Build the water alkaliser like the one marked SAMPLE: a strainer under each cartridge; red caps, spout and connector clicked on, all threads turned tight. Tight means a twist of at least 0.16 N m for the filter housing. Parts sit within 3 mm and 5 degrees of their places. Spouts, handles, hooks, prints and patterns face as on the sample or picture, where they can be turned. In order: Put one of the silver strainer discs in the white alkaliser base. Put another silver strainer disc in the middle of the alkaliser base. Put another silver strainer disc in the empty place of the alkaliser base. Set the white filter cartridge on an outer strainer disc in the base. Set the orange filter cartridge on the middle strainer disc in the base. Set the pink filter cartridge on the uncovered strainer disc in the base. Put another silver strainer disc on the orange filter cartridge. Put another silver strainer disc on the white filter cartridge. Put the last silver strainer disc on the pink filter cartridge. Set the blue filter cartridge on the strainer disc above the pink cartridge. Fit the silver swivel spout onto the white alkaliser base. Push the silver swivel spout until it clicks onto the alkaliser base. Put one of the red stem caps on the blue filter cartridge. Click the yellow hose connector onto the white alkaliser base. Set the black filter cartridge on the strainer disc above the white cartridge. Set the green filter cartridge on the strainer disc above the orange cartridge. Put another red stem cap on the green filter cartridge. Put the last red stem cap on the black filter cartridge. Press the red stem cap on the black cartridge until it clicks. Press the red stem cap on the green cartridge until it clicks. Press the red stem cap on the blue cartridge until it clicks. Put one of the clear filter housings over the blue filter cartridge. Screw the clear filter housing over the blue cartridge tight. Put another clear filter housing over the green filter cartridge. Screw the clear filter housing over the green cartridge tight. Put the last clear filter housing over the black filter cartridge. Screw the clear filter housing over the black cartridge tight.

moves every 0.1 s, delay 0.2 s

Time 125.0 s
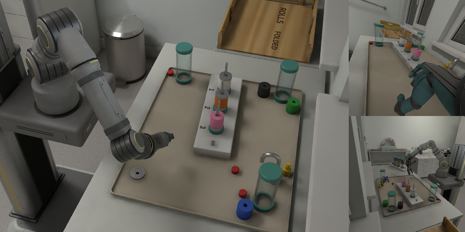C544 R485722445478587544589500546032t513509591i513570592m505537562e435634460

R481524484
R490514491
hold
hold
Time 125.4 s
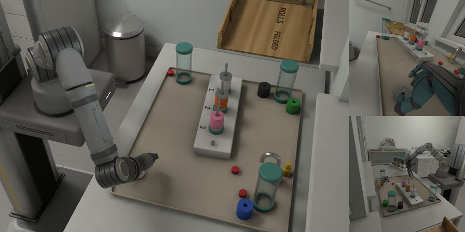C544 R476732437475586544587500549032t513509591i513570592m505537562e436641452

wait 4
R501499501
hold
hold
hold
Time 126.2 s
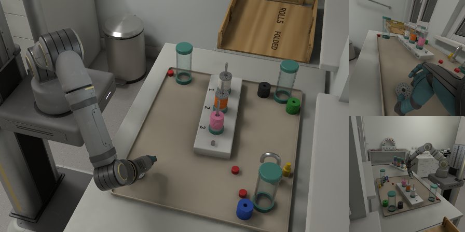C544 R475733436475587543587500550032t513509591i513570592m505537562e436642451

hold
R500507500
R500514500t500502500i500497500
R500519501t501505500i501495500
R500519501
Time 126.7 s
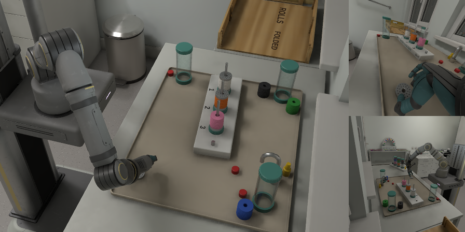C544 R475733437475587543587500550032t513509591i513570592m505537562e436642451

R500513500t501504500i501495500
Rt500504500i500495500
Rt499499500i500495500
Ri500499500
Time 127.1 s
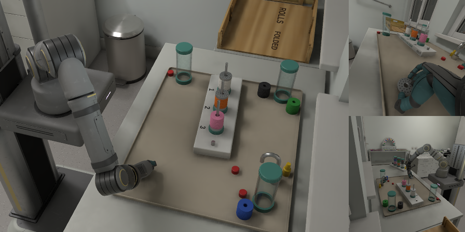C544 R475739437475587544587500550025t514513591i514565592m505537562e437645449

R500502500t499502499i500497499m500500499
Rt500506499i501494498m500500497
R500496500t500508499i501493498
R501487500m500500497
R505473503t500508498i501492498m500500497
R511459507t500505499i501495499
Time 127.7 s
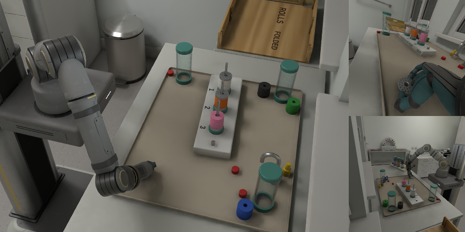C544 R475739437475587543587500549023t514514590i514562591m505537560e437645449

R520451513t500503499i500497499m500500497
R530448519
R539451524t500504499i500495499m500500498
R545456529t500503499i501496499m500500498
